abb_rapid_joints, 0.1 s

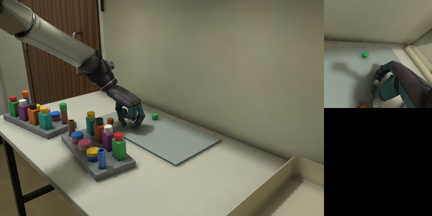R joints -35 44 -24 81 -26 51 93, 629 94 26, 0 0 -100, 53 -85 0, 23, tips 15 28 124, 24 66 125, 6 66 125, -10 40 66, -21 40 59. Torso joints 633. Base. Camera 32 -572 430, 70 61 -37, 66 -75 1
MoveAbsJ [-35.4,43.8,-23.6,81.5,-26.2,51.2,93.1], vmax, fine, tool0;
g_MoveTo 22.9;
Set_thumb [15.3,28.3,124.3];
Set_index [24.1,66.2,125.1];
Set_middle [6.2,66.2,125.0];
Set_ring [-9.6,40.0,65.8];
Set_little [-20.9,39.5,59.2];
Set_torso [632.7];
Set_base [0.0,0.0,0.0];

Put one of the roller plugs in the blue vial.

MoveAbsJ [-35.4,43.7,-23.6,81.6,-26.2,51.2,93.1], vmax, fine, tool0;
g_MoveTo 15.6;
Set_thumb [15.3,31.5,124.3];
Set_index [24.1,62.2,125.1];
Set_middle [6.2,62.2,125.0];
Set_ring [-9.7,40.2,65.2];
Set_little [-20.7,39.6,59.2];
Set_base [0.0,0.2,0.0];
